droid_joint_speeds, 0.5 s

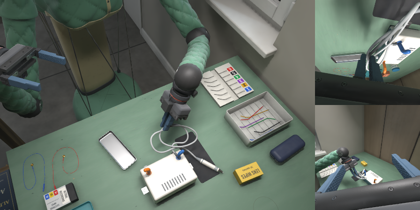R joints 14 21 30 145 -107 80 -24, 565 -345 429, 80 59 -7, 59 -77 25, 110. L joints 42 15 -44 103 56 -93 136, 747 -96 126, 9 -49 -87, 97 -17 19, 9. Torso joints 703. Camera 1066 -396 927, -42 35 -84, 62 78 1

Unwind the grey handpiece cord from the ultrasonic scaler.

[0.00, 0.00, 0.00, 0.00, 0.00, 0.00, 0.00, 0.00, -0.16, 0.02, -0.06, 0.11, -0.42, 0.15, 0.10, 1.00, -0.002]
